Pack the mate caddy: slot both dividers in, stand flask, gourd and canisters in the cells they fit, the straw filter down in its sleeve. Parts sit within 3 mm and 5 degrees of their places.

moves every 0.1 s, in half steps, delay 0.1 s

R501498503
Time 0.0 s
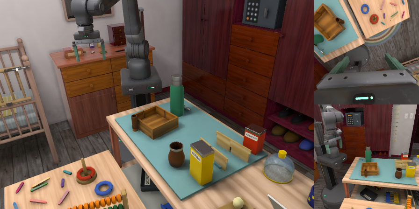C528 R418588533500600500401500485110e458500611

R501504503
R502518501e500518500
R502536501e500536500
R502548501e500546500
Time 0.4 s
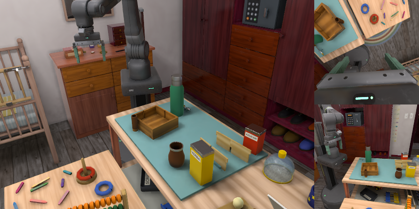C528 R418592533500600500401500485110e458503611

R501550503e499544497
R501544503e500542500
R500534500e501540503
R500520500e501534504
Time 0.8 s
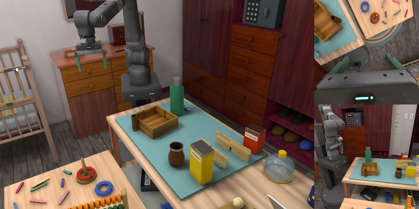C528 R418602533500600500401500485110e458513611

hold
hold
hold
hold
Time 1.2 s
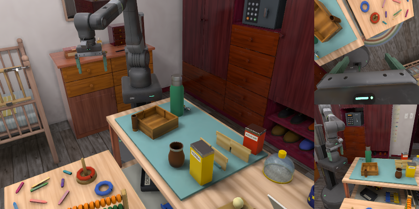C528 R418603533500600500401500485110e458515611

hold
R504500499500500500460
R510502495498500499460
R524506487498498499460
R540508476496494499460
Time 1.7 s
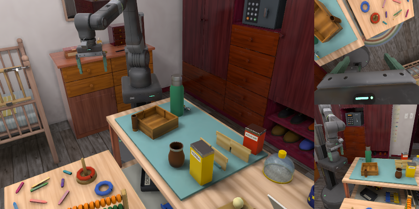C528 R420603532500600499401500484085e459515611

R563514459494492498460
R581520446492490497460
R595524436492486499468
R603524432492484499500
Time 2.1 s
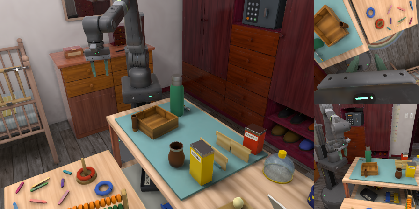C528 R434607523502600496402501478027e462516606

R608526430490484499500
R608526428491486497500
R608528428489488496500
R608528428489488496500
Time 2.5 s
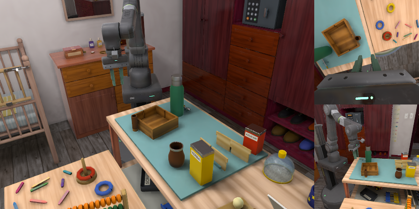C528 R456613507503599490406500467026e468519596

R608528428489488496500
R609528426489490496500
R609528426487492493500
R608528428486492493500
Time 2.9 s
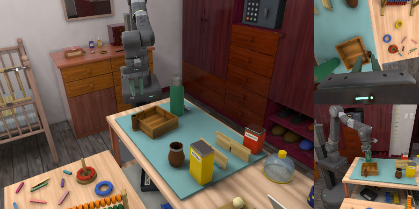C528 R480619491506598483408499460026e477525584

R606530427486492493500
R606530427486494493500
R606532427486496493500
R606532427484496492500
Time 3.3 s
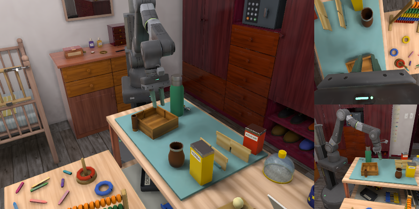C528 R503626475512596474410499455026e487534573

R605534427484496490500
R605534427484496490500
R604536429484496490500
R601538430484498490500
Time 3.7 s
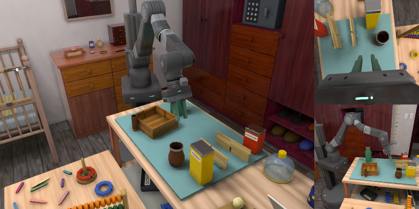C528 R526634459518592465412499453026e498546563

R593542435484498490500
R582542442486498491500
R558538457489498494500
R537534473495498496500
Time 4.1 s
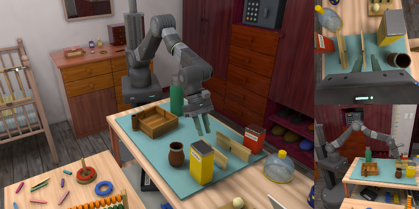C528 R545643446524587457413500451026e507561555

R515522486497498497500
R504512495
hold
hold
